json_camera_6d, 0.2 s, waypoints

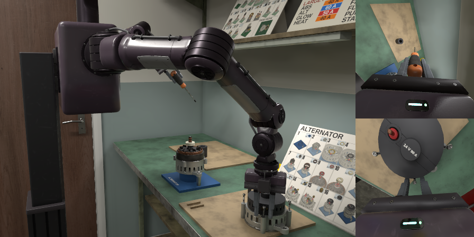R 249 272 870, 0 99 17, 93 6 -36, 28. L -2 -198 1480, 59 71 38, 79 -59 -13, 31. Base. Camera 494, 0 -99 -17
{"right": {"position": [0.249, 0.272, 0.870], "rotation": [0.361, -0.155, 0.920, 0.932, 0.064, -0.355], "gripper": 0.028}, "left": {"position": [-0.002, -0.198, 1.480], "rotation": [-0.135, -0.382, 0.914, 0.793, -0.594, -0.131], "gripper": 0.031}, "base": [0.000, 0.000, 0.000]}

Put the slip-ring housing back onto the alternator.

{"right": {"position": [0.250, 0.301, 0.876], "rotation": [0.361, -0.156, 0.919, 0.932, 0.063, -0.356], "gripper": 0.028}, "left": {"position": [-0.002, -0.199, 1.479], "rotation": [-0.135, -0.381, 0.915, 0.793, -0.595, -0.131], "gripper": 0.023}, "base": [0.000, 0.000, 0.000]}
